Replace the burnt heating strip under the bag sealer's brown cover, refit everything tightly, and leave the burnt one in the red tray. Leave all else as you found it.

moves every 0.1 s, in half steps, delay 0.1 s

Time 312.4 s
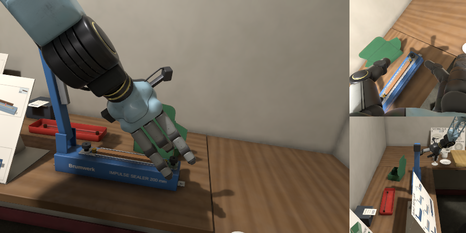C520 R493552381545565562548541422090t500442676i530622659m500555678r470623658e386422322

done
